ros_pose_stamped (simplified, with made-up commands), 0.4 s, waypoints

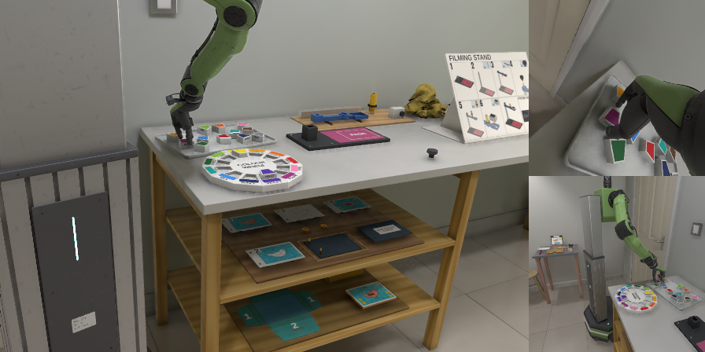R 239 -466 35, -1 -17 -99, 100 -7 0, 28, tips 15 17 124, 15 76 125, 6 44 74, -10 40 66. Base. Camera -967 233 488, 71 -60 -38, -63 -78 6
pose: {position: {x: 0.2393, y: -0.4657, z: 0.0355}, orientation: {x: 0.729, y: 0.679, z: -0.063, w: 0.057}}
gripper: {position: 0.0275}
thumb: {thumb_x: 0.0147, thumb_y: 0.0173, thumb_z: 0.1242}
index: {index_x: 0.0147, index_y: 0.0761, index_z: 0.1252}
middle: {middle_x: 0.0064, middle_y: 0.0436, middle_z: 0.0740}
ring: {ring_x: -0.0101, ring_y: 0.0403, ring_z: 0.0660}
base: {forward: 0.0000, left: 0.0000, turn_left: 0.000}

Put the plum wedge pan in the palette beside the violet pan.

pose: {position: {x: 0.2392, y: -0.4661, z: 0.0296}, orientation: {x: 0.729, y: 0.679, z: -0.063, w: 0.059}}
gripper: {position: 0.0193}
thumb: {thumb_x: 0.0147, thumb_y: 0.0233, thumb_z: 0.1242}
index: {index_x: 0.0152, index_y: 0.0711, index_z: 0.1252}
middle: {middle_x: 0.0064, middle_y: 0.0439, middle_z: 0.0737}
ring: {ring_x: -0.0102, ring_y: 0.0403, ring_z: 0.0661}
base: {forward: 0.0001, left: 0.0000, turn_left: 0.000}
